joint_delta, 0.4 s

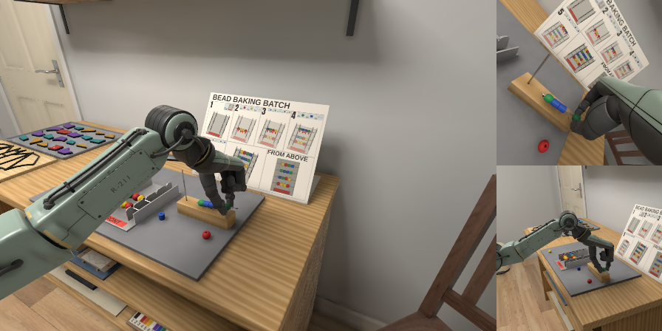R joints 25 8 107 0 -76 -19, 578 -223 836, -3 -21 -98, 99 -16 0, 3, tips 20 40 148, 21 71 150, 8 53 77, -14 51 68. Torso joints 636. Base. Camera 90 -430 1208, 85 27 -45, 30 -95 1

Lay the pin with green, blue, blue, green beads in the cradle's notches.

R585534460675446497497t501508498i501491497m500501499r500500499 B500500500
